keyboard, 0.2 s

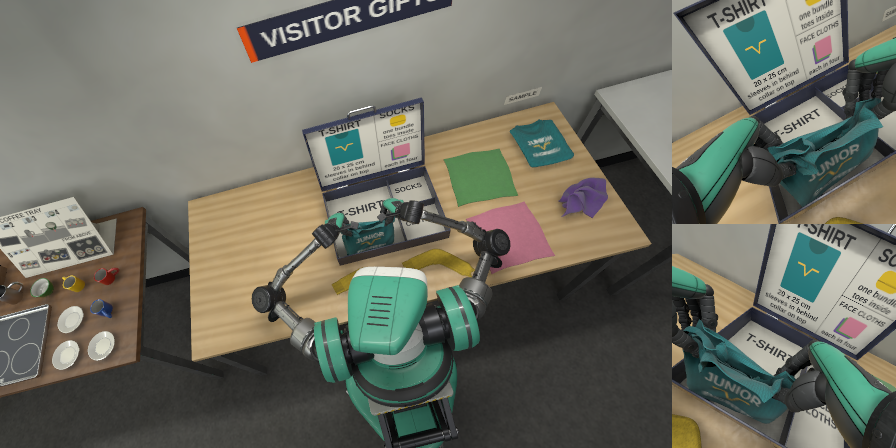R -20 1287 688, -28 95 -10, -28 1 96, 4, tips 16 33 126, 25 52 126, 8 53 127, -12 48 122, -28 49 109. L -157 1287 654, 30 96 2, 12 -2 -99, 4, tips 15 -33 126, 21 -52 126, 3 -52 126, -13 -48 122, -28 -49 109. Base. Camera 2270, -14 87 47, 99 16 0

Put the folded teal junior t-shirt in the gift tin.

R> a3 f8 w15 k2 l1 x4 L> a3 f8 w15 k2 x4
